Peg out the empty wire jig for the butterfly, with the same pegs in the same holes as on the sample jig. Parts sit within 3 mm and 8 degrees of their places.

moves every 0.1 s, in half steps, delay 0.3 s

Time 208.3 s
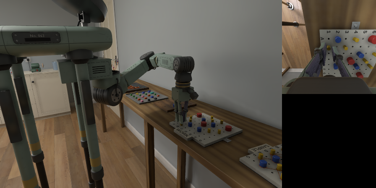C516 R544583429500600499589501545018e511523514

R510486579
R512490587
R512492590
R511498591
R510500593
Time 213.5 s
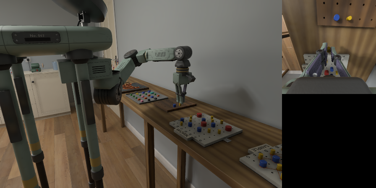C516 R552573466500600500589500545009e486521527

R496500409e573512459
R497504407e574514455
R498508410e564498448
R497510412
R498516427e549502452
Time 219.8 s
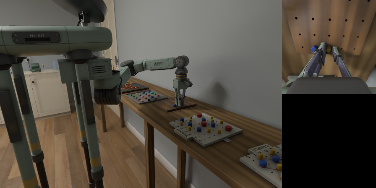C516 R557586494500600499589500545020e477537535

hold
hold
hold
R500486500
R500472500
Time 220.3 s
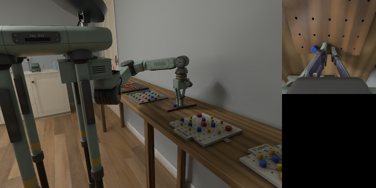C516 R557586494500600499589501545010e477537535

R499462494
R499458487
R500462468
R500470448
R499480428
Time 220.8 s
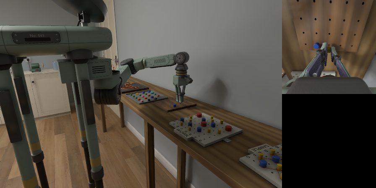C516 R557580493500600499589500545009e477534534

R500486414
R498490406
R498494403
R500498404
R499500401
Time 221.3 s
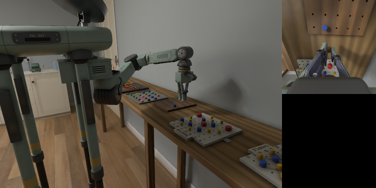C516 R557573475500600500589500545009e485527530

R500500404
R500500404
R499500401e568502453
R500500404e574520452
R500502404e568506443
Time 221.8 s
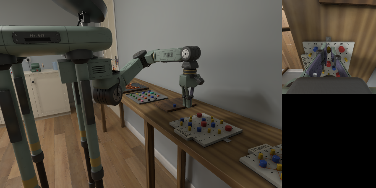C516 R557573451500600500589500545009e500521520

R498504406e557490437
R498506403
R501510410e555510436
R500516424e554532445
R499524443e540528457
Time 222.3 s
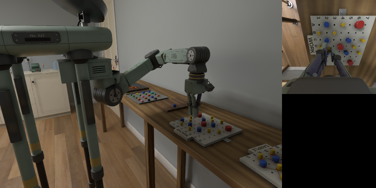C516 R556573421499600500589501545009e519521505

R498530462e524516473
R499530480e512512486
R500520493
hold
hold
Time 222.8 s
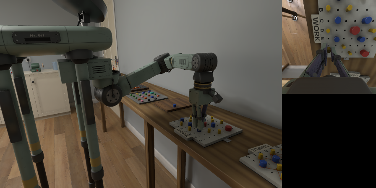C516 R556579404499600500589501545009e531525491

hold
R500506500
R499514502
R499516502
R502514501
R502516501
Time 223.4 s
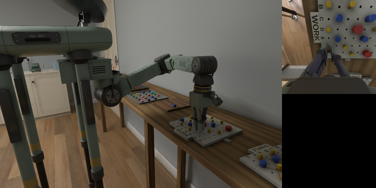C516 R556581404499600499589501545009e531527491

R500518500
R500520500
hold
hold
R502504501
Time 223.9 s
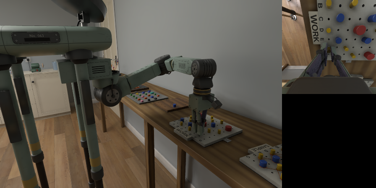C516 R556584404500600499589500545009e532528491

R502490501
R500486500
hold
R500498500
hold
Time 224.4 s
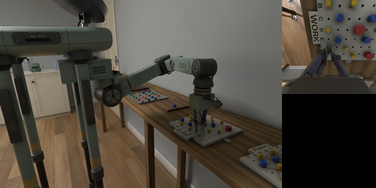C516 R556583404499600499589501545009e532528491

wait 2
R500502500
R501506498
R501510498
R500512500
R500516500
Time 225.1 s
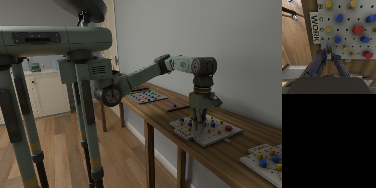C516 R556582404499600499589501545009e531527491

R500518500
hold
hold
R500502500
R500488500
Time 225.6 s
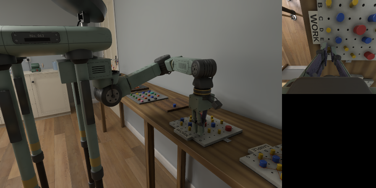C516 R556584404500600499589500545009e532528491

R500486500
hold
hold
hold
R500502500
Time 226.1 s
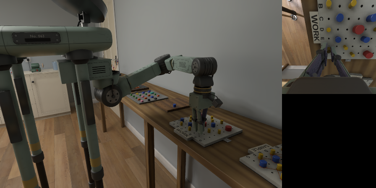C516 R556582404500600499589501545009e532527491

R501504498
R501510498
R501514498
R500516500
R500516500
R500510500
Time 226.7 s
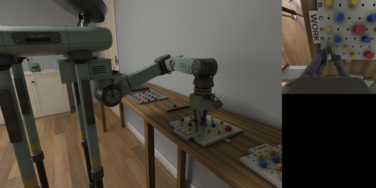C516 R556584404499600499589501545009e532527491

hold
hold
R500500500500500500510
R500500500500500500508
hold
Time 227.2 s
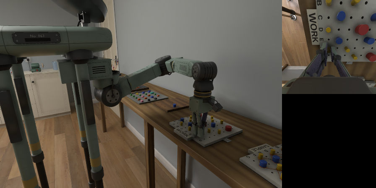C516 R556586404499600499589501545009e532529491

hold
R500494500
R500480500
R500468503
R500460507
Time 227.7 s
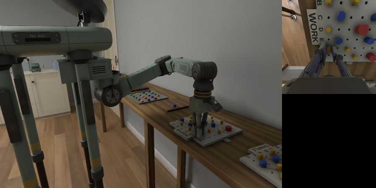C516 R556586404499600499589501545018e532529491

R498460520500500500508
R495468541
R494476560
R493482576
R491488585
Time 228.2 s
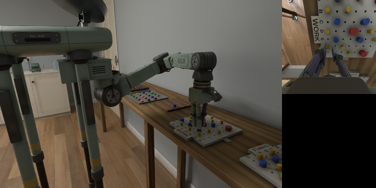C516 R556577407500600499589501545019e530525492

R491492589
R490496593e445522567
R490498593
R492500595
R489502595
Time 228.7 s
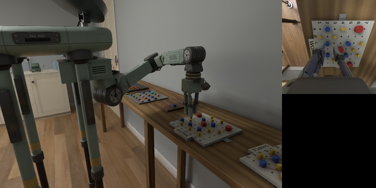C516 R554573429500600499589500545026e517526509

R491500592e421488545
R491500592e421486539
R489500591e430506536
R490502593e432514533
R490504593e424492524
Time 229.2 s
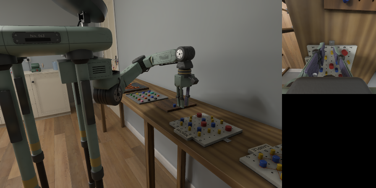C516 R551573453500600499589501545026e498529525

R489506591e426486518
R492512580e444506517
R494520567
R495528548
R497532528
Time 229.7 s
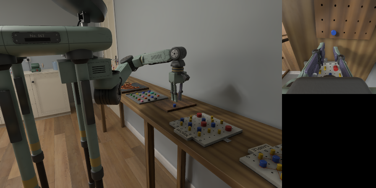C516 R548574480500600499589501545026e478529533

R499528512
R499514504
hold
hold
hold
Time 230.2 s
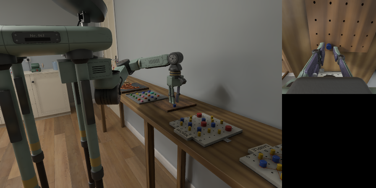C516 R547581489500600499589501545026e471535536

R501512498
R501524498
R501526498
R498520499
R498510499
R500504500
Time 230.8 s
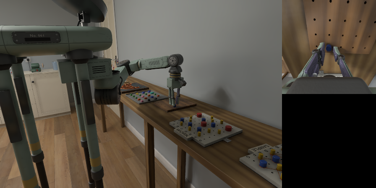C516 R547583489500600500589500545026e471536536

hold
R500500500500500500474
hold
hold
hold
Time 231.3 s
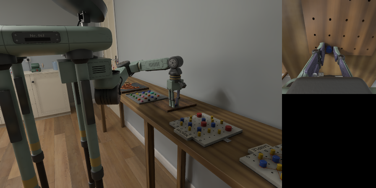C516 R547586489500600499589500545026e471538536

hold
hold
hold
hold
R500486500
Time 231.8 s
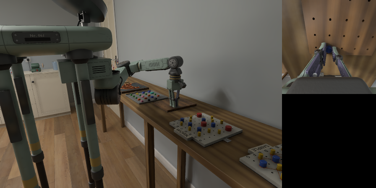C516 R547586489500600499589500545016e471538536

R500472500
R502462494
R505458486500496500500
R508462469500494500500
R509472450500494500500
R514480429502494501500
R519484415500494500500
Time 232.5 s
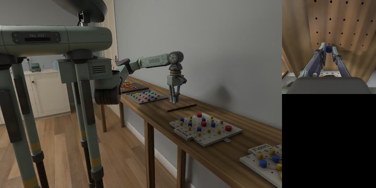C516 R547580488500600499589500545016e472533535

R519490408500492500500
R518494405498492499500
R518496405498494499500
R521498405498494499500
R521500405500494500500e572486451
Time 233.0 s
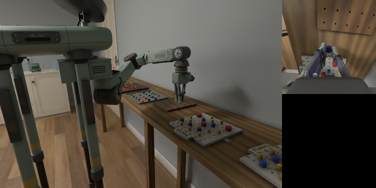C516 R552573468500600500586500552016e487525528

R520500403498494499500e582512450
R520500403498494499500e580514446
R520502403498492499500e570496437
R520502406500492500500e560488432
R520502403498494499500e566510432
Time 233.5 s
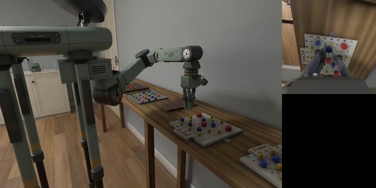C516 R557572442500600500582500557016e507521516

R520508406498494499500e567524430
R517512414498494499500e553516432
R515516424498494499500
R513522440498494499500
R509530463500494500500
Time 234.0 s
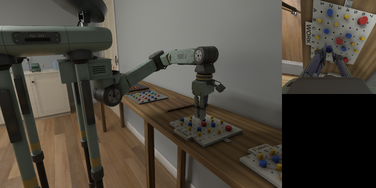C516 R563573415499600500578501562016e526523497

R504532481500496500500
R500520493
hold
hold
hold
